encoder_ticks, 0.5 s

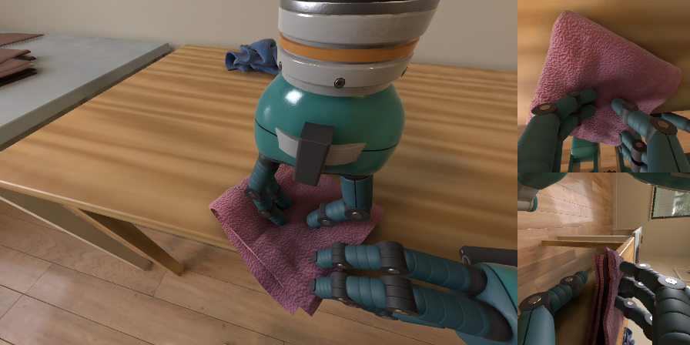R joints 70 65 -116 126 67 18 -26, 234 -44 13, 1 93 -38, -1 38 93, 42, tips 0 -30 145, 12 29 147, -12 29 147. L joints 115 28 -113 121 -96 48 17, 291 0 31, -1 -4 -100, -12 -99 4, 20, tips 0 19 146, 12 -18 146, -12 -18 147. Torso joints 469. Base. Head 14 49. Camera 183 19 215, 63 16 -76, 25 -97 0
2842,2790,729,3486,2810,2257,1756,42,0,-30,145,12,29,147,-12,29,147,3362,2367,765,3422,956,2594,2246,20,0,19,146,12,-18,146,-12,-18,147,469,0,0,2048,2210,2609

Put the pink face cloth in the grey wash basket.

2774,2762,828,3489,2901,2185,1665,41,0,-30,145,12,29,147,-12,29,147,3361,2367,764,3422,955,2593,2247,20,0,19,146,12,-18,146,-12,-19,147,469,0,0,2048,2210,2609
